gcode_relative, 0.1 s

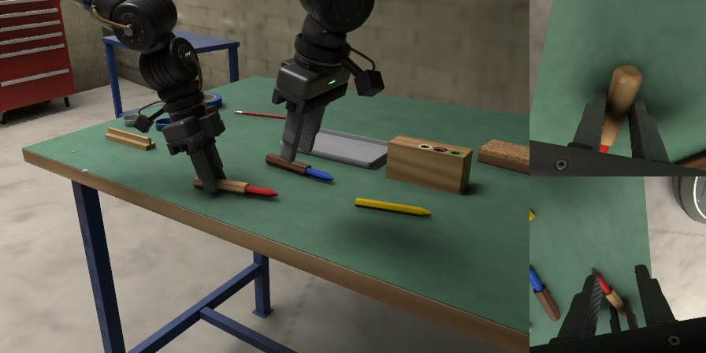R 649 -45 126, -6 26 -97, -97 -22 0, 34. L 635 145 16, 13 -31 -94, 90 44 -2, 23. Camera 173 -542 381, 59 71 -40, 76 -65 -3

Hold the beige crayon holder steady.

T2 G91 G1 X0.0 Y0.0 Z0.0 A0.0 B0.0 C0.0 S0.0
